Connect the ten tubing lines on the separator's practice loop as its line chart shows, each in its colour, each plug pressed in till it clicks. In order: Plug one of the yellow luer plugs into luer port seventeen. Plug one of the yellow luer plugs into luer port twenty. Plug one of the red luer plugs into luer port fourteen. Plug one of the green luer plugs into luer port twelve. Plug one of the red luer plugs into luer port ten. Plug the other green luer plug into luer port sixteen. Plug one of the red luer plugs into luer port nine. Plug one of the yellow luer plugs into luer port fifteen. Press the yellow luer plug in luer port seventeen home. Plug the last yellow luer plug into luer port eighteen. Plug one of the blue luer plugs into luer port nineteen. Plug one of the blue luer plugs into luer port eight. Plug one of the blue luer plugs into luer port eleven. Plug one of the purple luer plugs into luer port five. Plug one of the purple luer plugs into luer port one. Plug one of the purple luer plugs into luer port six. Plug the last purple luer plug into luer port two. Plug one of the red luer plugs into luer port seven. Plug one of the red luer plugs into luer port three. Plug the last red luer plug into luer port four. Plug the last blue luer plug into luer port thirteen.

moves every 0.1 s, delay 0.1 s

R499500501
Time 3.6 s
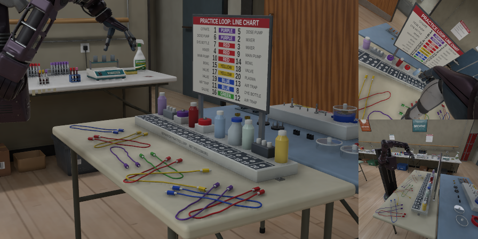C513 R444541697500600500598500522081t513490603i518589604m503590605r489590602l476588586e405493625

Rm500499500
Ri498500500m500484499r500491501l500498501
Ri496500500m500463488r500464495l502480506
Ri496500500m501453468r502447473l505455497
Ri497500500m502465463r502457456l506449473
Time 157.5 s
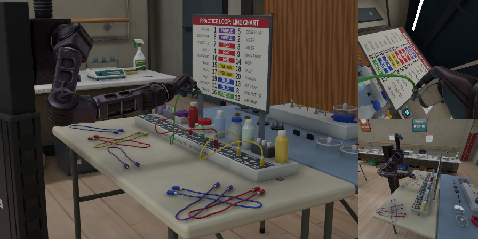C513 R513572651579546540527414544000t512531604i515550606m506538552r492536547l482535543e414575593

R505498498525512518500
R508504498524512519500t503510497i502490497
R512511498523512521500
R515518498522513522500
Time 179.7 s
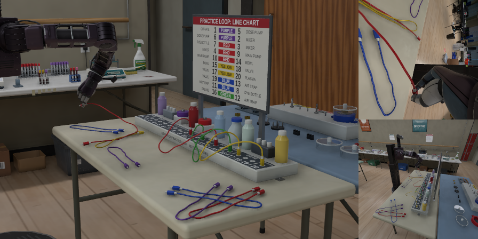C513 R396606768458584535483530406001t510529605i514549606m505538552r491536547l482535543e427529719

R544490475510491480500
R548495471508496482500e506483460
R549498471506500483500t502513495i502487495e504487462
R550500472505503484500t503515495i503485494e503494462
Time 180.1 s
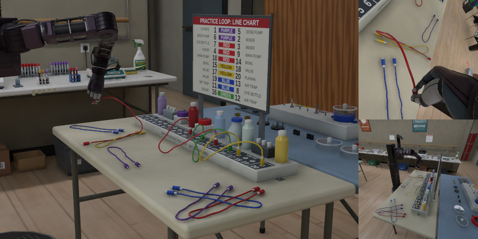C513 R413601760475587542507545411002t511529605i513548606m505538552r491536547l482535543e430520706

R550502472504505485500t503517494i503483493e501496466
R550503471503506485500t503519493i503482492e501506464
R550503472502506484500t504521492i503480491e500509466
R550504471500506484500t504522491i504479490
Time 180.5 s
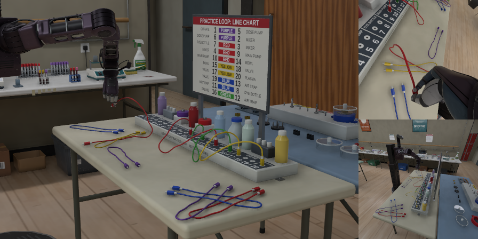C513 R433602749495587549512549414001t510530605i513548605m505538552r491536547l482535543e431518692

R550505472499506484500e499511479
R550505473497505483500e499513481
R550506472495505483500
R551506473493505482500
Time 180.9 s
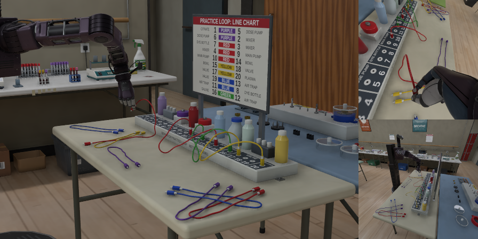C513 R454604738517586548516545412000t510530604i514548605m505538552r491536547l482535543e430523682

R550507474490505482500
R548507476486503480500
R546509477483502479500e504517521
R546511479481502479500
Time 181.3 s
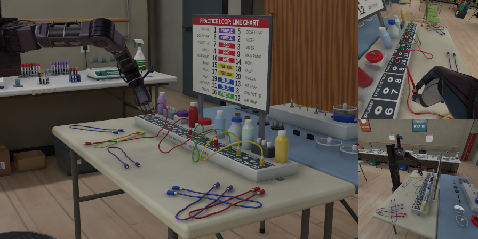C513 R475607727540585536521530407000t509530604i514548605m505538552r491536547l482535543e431526683

R544514481481501480500
R540516485484499483500
R532517490489499489500e498531522
R521515495495499494500t506521492e497527512
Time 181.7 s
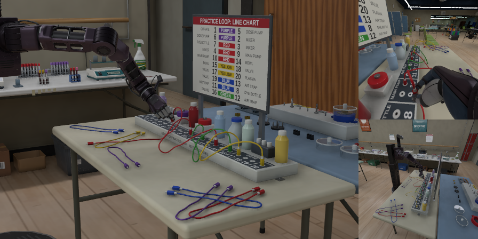C513 R494612719561578516524501403000t509530604i514548605m505538552r491536547l482535543e431535694

R510510498
R502505500
Rt505515495i502485494r500501499
Rt505510497i501490496
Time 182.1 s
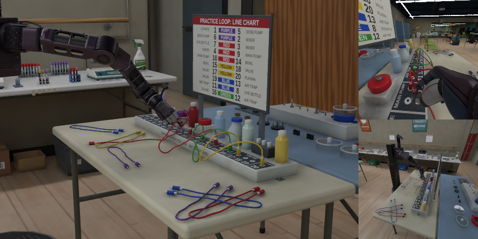C513 R500616717565575513525495403000t510530604i514548605m505538552r491536547l482535543e431542697

hold
R499500500
Rt502511497
hold
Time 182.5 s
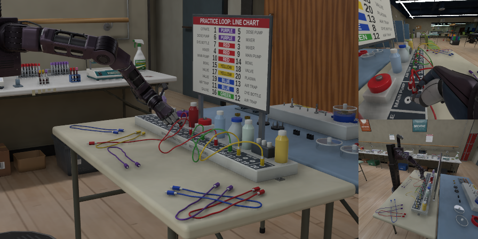C513 R500616717565575513525495403002t513529605i513548605m505538552r491536547l482535543e431543697

hold
hold
hold
R499498500t500512496
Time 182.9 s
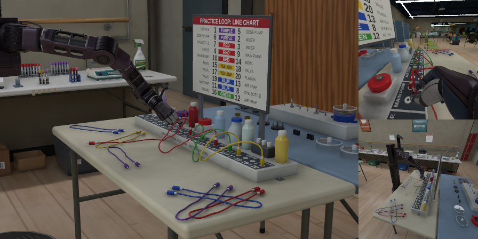C513 R500616717565575513525495403002t513529605i513548605m505538552r491536547l482535543e431543697

hold
hold
hold
R502500501499500500500t501514495i502487495
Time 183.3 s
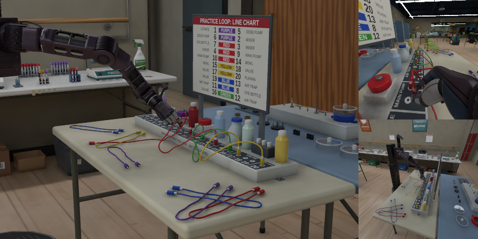C513 R500616717565575513525495403002t511529605i513548605m505538552r491536547l482535543e431543697

R505501502t502515495i503486495
R508503504498500499500e497513508
R510504505498500499500e496517510
R508505504498500499500
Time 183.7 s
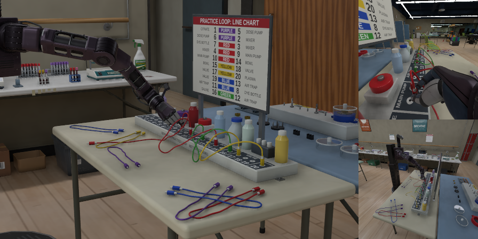C513 R502617718565575512525494403001t511530605i515548606m505538552r491536547l482535543e430545699

R505504502i500486494
R501503501
hold
Rt504515495
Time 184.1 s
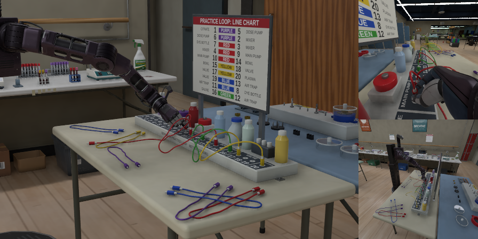C513 R505619719565575511525492403001t510530605i514548605m505538552r491536547l482535543e429549703

hold
hold
R500499499507500501500
R500499499514500502500
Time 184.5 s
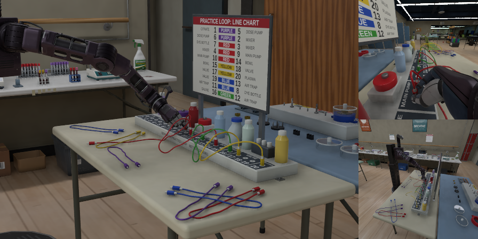C513 R505619719565575511525492403001t510529605i513548605m505538552r491536547l482535543e429549703

R500500498512500502500
R499501499
R499503501
R499503501500500500500
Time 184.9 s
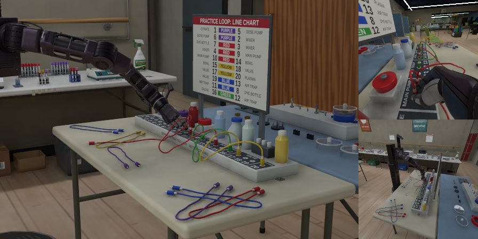C513 R505620719564574521525505403001t510529605i513548605m505538552r491536547l482535543e430548698

R498504500
R498504500t504516495i503485494
R498505501t504519493i503482492
R499505502t504522491i504479490
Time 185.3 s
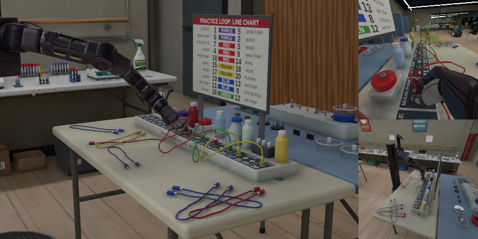C513 R505621719564574521525505403001t511529605i514548605m505538552r491536547l482535543e429549699

R500505501t503525489i502477488
R501505500t504527487i502475486
R500506499t506530486i505473485
R498507498
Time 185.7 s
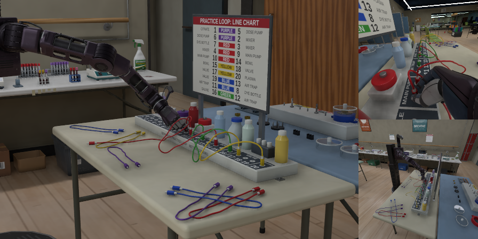C513 R505621719564574521525506403000t511530605i514547605m505538552r491536547l482535543e429550700

R497507499
R497507501t505530485
R498507502
R499508503
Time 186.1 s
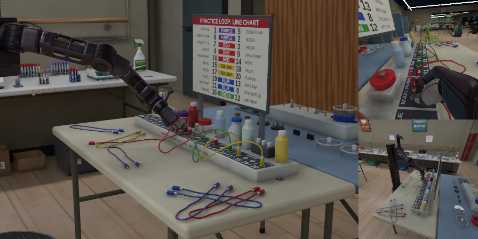C513 R505622719564574521525506403001t512529605i514547605m505538552r491536547l482535543e429550699

hold
R500506501
R499505501
hold
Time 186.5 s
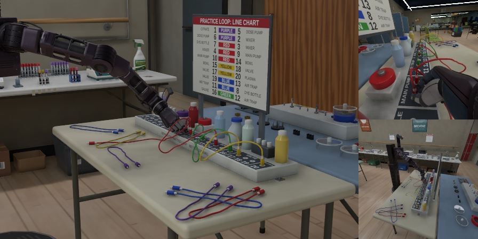C513 R505623719564574521525505403000t512530605i514547605m505538552r491536547l482535543e429551700

Rt503529486
hold
hold
R499502502t501516495i502485494
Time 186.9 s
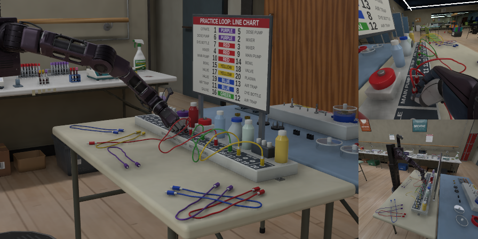C513 R505623719564574521525505403000t512530605i514548605m505538552r491536547l482535543e429551700

R499499502t501500500i500499500
Rt500498500i500502500
R498499501t500496500i500504500
R496496500t501491499i500508499m500500502r500500501l500500501
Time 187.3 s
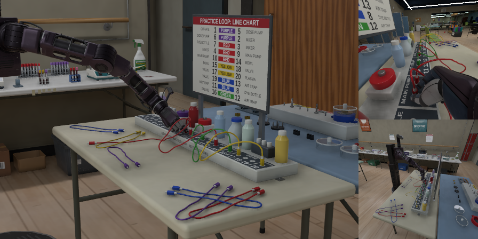C513 R505623719564574521525506403003t512528605i513550606m505538552r491536547l482535543e429550699

R492489499i500508499m500497504r500497503l500498504
R483478501t500495500i499505500m500499504r500499504l500499503
R474467504501500500500t500499500m500499506r500498504l501498504
R467462514507501500500i500499500m500500505r500499505l500500503
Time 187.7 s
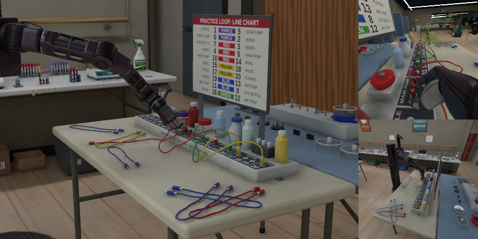C513 R502619719564574521525505403014t513520604i513558605m505536556r491534549l481534546e430546696

R465463524513502501500i500499500m500500505l500500501
R466469535520504502500m500500502r500501503l500500501
R468477541524505504500m500500502r500500501l501500501
R469483545526506505500r500500501e500490498
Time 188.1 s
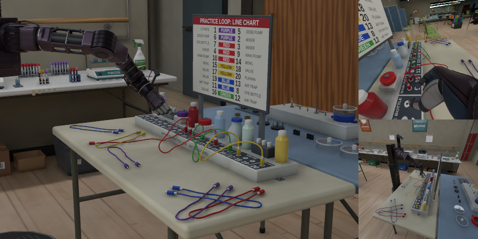C513 R489605727563571530523521405014t513521604i513558605m505536561r491534554l481534548e431536687

R469486546527507506500m500501501e501493504
R468489544527508508500l500500501
R466492543528509510500
R463494540527510512500
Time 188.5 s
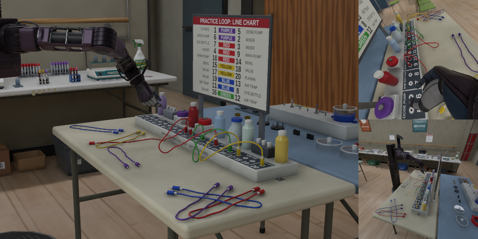C513 R477599745562562548511554417014t513521604i513558605m505537562r492534555l482533549e431533687

R462496538526511513500l500499501
R460496537525512514500
R459498535524513515500
R458499534523513517500e500505507
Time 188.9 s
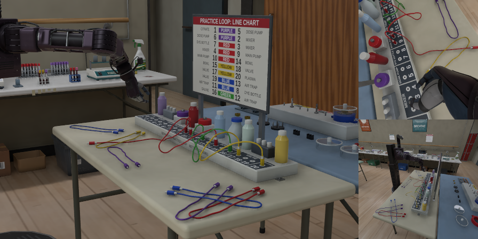C513 R463597761561553560488580441014t513521604i513558605m505537562r492534555l482533550e431535689

R456500533522513518500
R456501532521513519500
R455504530520513520500
R456506528519512521500
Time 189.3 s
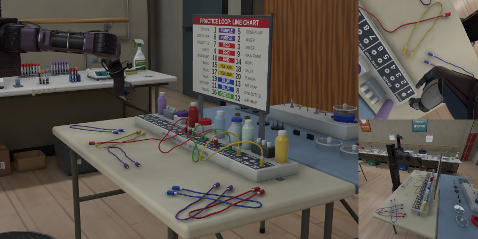C513 R446597774560549563460587471014t513521604i513558605m505537562r492534555l482532550e431538692

R455508526518512522500
R454509525517512523500e497518506
R454511523515512524500
R454513521514512525500
